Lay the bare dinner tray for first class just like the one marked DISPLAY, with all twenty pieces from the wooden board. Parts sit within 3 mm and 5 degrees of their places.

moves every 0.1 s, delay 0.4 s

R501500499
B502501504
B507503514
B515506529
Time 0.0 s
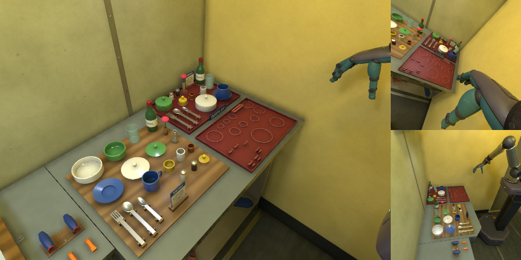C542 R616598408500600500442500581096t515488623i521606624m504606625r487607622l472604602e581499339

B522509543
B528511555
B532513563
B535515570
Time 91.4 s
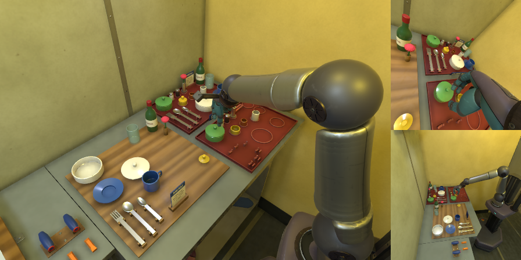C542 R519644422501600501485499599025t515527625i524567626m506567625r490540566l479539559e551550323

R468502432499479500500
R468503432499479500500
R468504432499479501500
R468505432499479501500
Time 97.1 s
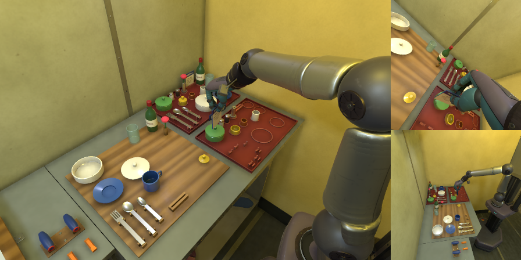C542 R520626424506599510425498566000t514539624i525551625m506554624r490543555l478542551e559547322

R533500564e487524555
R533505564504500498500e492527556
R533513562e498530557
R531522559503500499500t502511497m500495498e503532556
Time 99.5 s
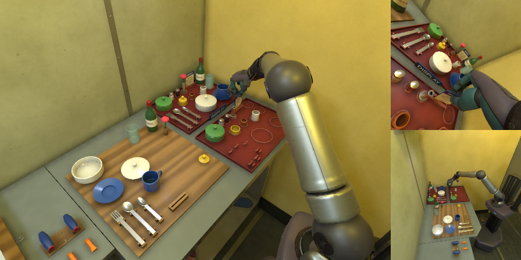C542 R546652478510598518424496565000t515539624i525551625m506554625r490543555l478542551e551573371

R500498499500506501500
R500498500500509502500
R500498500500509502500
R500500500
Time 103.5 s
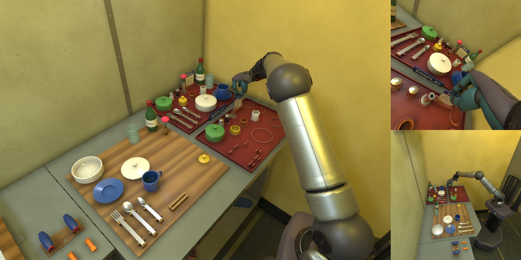C542 R547655480498600505430495572000t515538624i523551626m506553624r490543555l478542551e555578377

R501500499
hold
hold
Rt502509497i500498499m500497498
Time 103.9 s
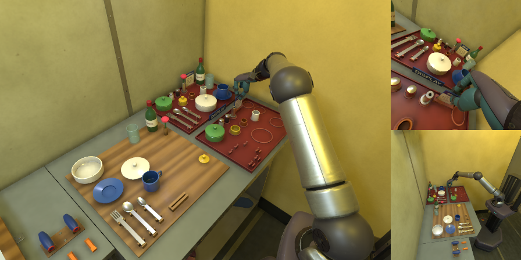C542 R548657481492600499431495572000t514538624i523551626m506553624r490543555l478542551e558582381

Rt500503499i500499500m500499499
Rt500499500i500501500m500501500
Rt500497500i500505501m500503500
Rt500495500i500505501m500505501
Rt501488499i500520499m500512501r500498504l500499504
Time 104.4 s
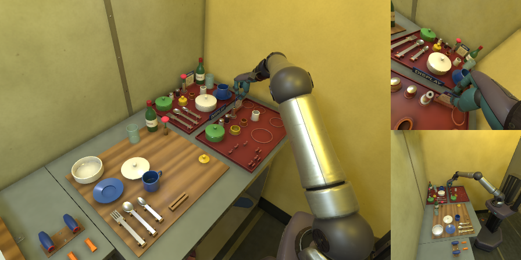C542 R548657481492600499431495572000t514537624i523550625m506552623r490543555l478542551e558582381

Ri500519500m500511501l500499503
Rt501496500i501514500r500498507l501498506
Ri501503500m500503501r500499504l500499503
Rr500500504l500500503
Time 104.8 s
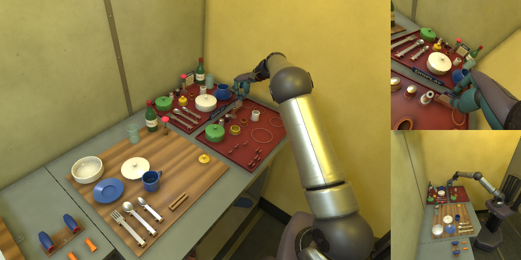C542 R548657481492600499431496572007t514532624i523551626m506556624r490543556l478542551e558582381

R500497498r500500502l500500502
R500492497t500501500r500500502l501499502
R498485495500501500500r500500502l501500501
R493479486500504500500l501500501
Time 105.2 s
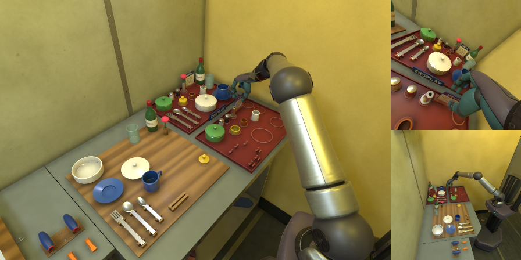C542 R548657481492600499431495572026t515526624i524568626m506566625r490541563l478539557e558582381

R486475475500508500500e481473471
R476477460500512499500r500499501
R469483448500516499500
R465490441499518499500
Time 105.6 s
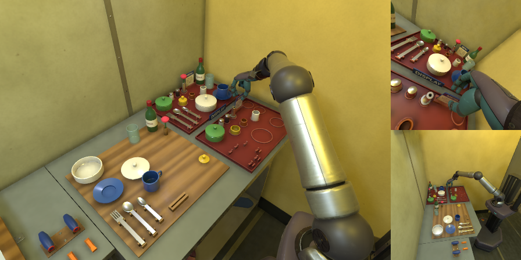C542 R548655480492600499431495572025t515527624i524567626m506566625r490541565l479539559e558581380

R464496438499519499500
R464500437499520499500e474472434
R463503436499520499500e474478434
R463504436499520499500e473484434
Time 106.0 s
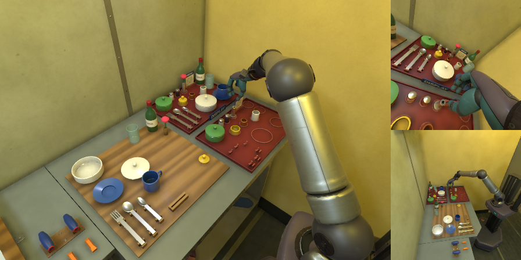C542 R540648468493600500442496581025t515527624i524567626m506566625r490540566l479539559e551571368

R463505436499519499500e472491434
R463507437499519499500e467499433
R462508437499519499500e460509430
R462508438499520499500e454521426
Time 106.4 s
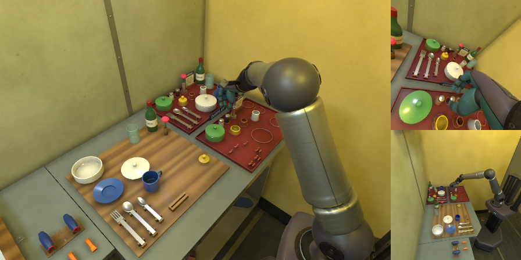C542 R528649448494600500461497592025t515527624i524567626m506566625r490540566l479539559e543560347

R462508437500520499500e451532421
R462508437500520499500e452543418
R462507437500520499500e457552417
R462508438500519499500e464558420
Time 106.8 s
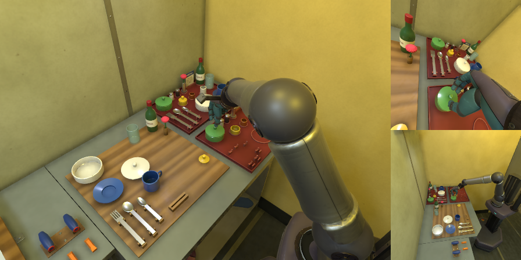C542 R515652426495600500484499599025t515527624i524567626m506566625r490540566l479539559e529560320

R462508438499519499500e473561425
R462509438499520499500
R462510438499520500500
R463511438499520500500
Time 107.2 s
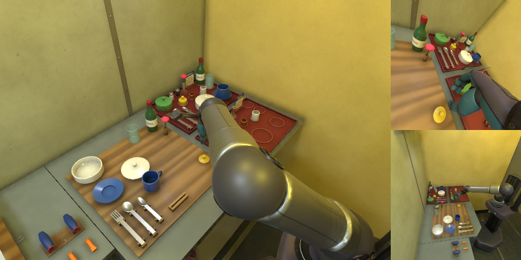C542 R505654408496600501504499600025t515527624i524567626m506566625r490540566l479539559e518570301

R464512438499520499500
R464512439499520499500e502545463
R463512439499520499500e503539470
R463512439498520499500e502534478
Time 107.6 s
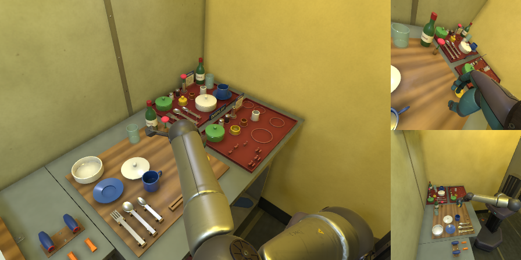C542 R492657389498600501525499597025t515527624i524567626m506566625r490540566l479539559e511589278

R464512441498519499500e502527484
R468512446498517499500e501523489
R472512454498515500500
R480511465498511500500
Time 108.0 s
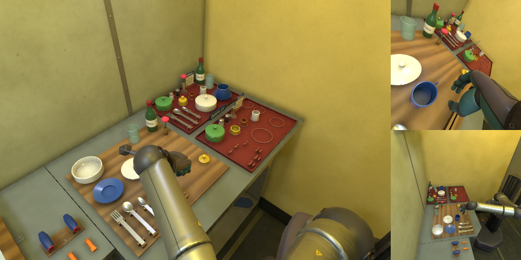C542 R479661366499600502548499588025t515527624i524567626m506566625r490540566l479539559e512607262

R486510477499508500500
R493507487
R497504494499502500500
hold
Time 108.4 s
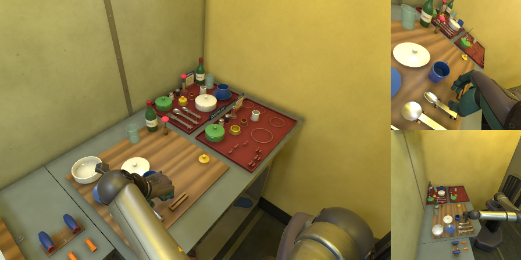C542 R470664352500600501561499579025t515527624i524567626m506566625r490540566l479539559e512613259

hold
hold
hold
hold
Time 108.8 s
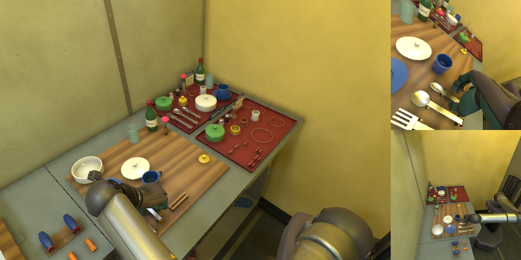C542 R467667347500600501565499576025t515527624i524567626m506566625r490540566l479539559e512615259

R502499502
R502500503
hold
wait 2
R501507501t500505500i500494500m500495500
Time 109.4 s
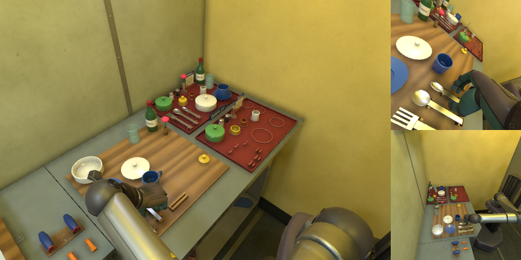C542 R467667347500600500565500576025t515527624i524567626m506566625r490540566l479539559e512615259

R501514501i500493500
R501514501t500505500i500493500m500495500
Rt500504500i500493499m500495500
Rt500504500i500493500m500495500
Rt500504500m500494500
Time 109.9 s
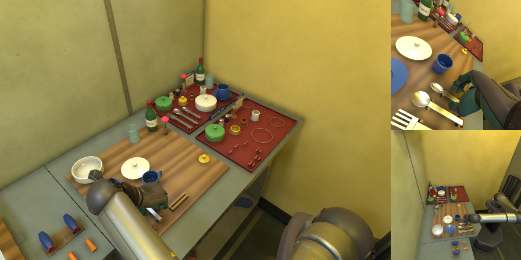C542 R467667348500600500565500576023t515528624i524566626m506565625r490540566l479539559e511615259

Rt500499500i499500500m500494500
Rt500504499i499495498m500498499r500500499
Rt501511496i498493497m500497497r500500498l500500498
Rt501516495i498491497m499495496r500500497
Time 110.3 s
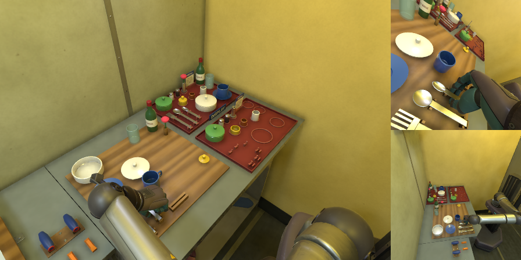C542 R467671348500600500565500576010t515533625i524557626m506558626r490540566l479539559e511616259

Rt501516495i498491497m499494497r500500497l501500497
R501498500r500500497
R501493500r500500497l501501498
R502487501r500500497l500500498
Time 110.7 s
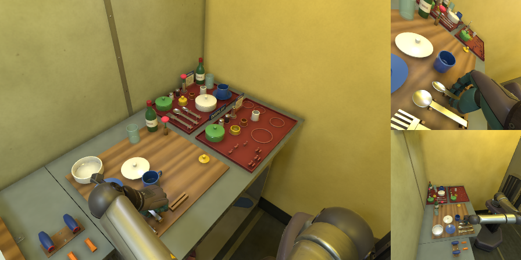C542 R467671348500600500565500576008t515533625i524556626m507557626r490540566l479539559e511616259

R504475502e501492501
R508464506t501514495r500500497l500500498
R518456514
R530456524
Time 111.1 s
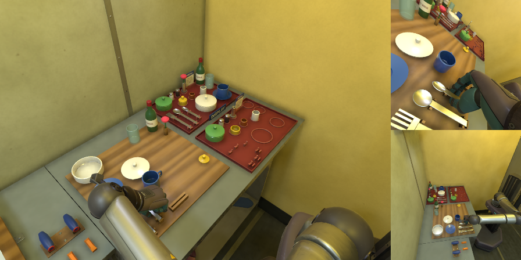C542 R467671348500600500565500576007t515534624i524556626m506557625r490540562l479540556e511616259

R542464534r500501498l500501498
R550476541501501500500e501483507
R555488545e498488509
R557497546r499502499l500501499e496491510
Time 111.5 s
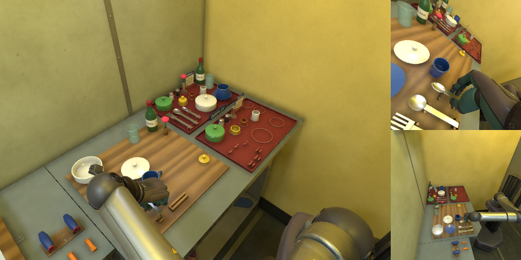C542 R469661349500600500565500576007t515534624i524556626m506557625r491540559l479540553e512612260

R558503546501500500500e494491514
R558506546
R557508546
R557510546
